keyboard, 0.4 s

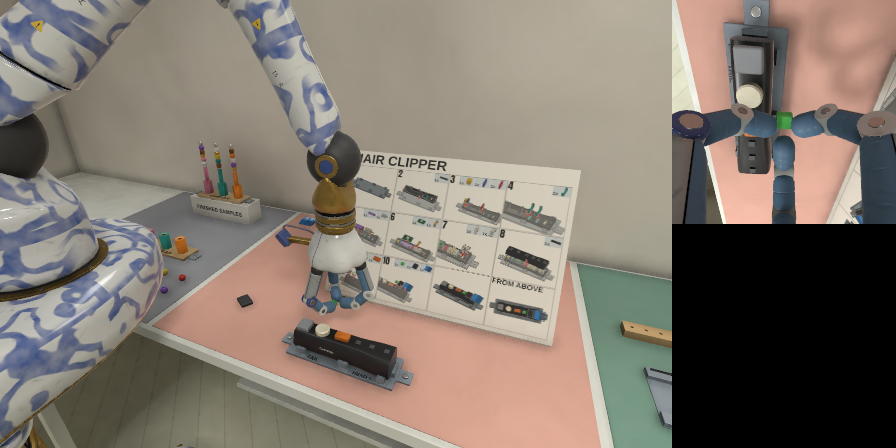R -5 392 492, 0 100 1, 77 -1 64, 11, tips 0 -15 133, 13 8 133, -9 5 130. Base. Camera 467, -1 44 90, 100 2 0

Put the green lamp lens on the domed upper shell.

> d31 f15 s46 e4 x11
